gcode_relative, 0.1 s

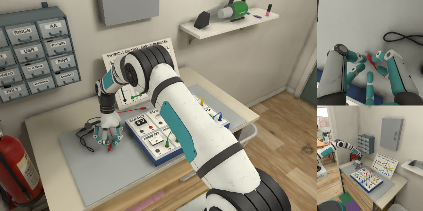R 657 76 41, -24 17 -96, 78 -55 -29, 36, tips 0 -26 133, 20 -7 142, 15 21 133, -15 21 132, -20 -6 142. Base. Camera -35 255 811, 66 -41 -63, -52 -85 1

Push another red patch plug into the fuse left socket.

G91 G1 X0.2 Y0.1 Z-4.7
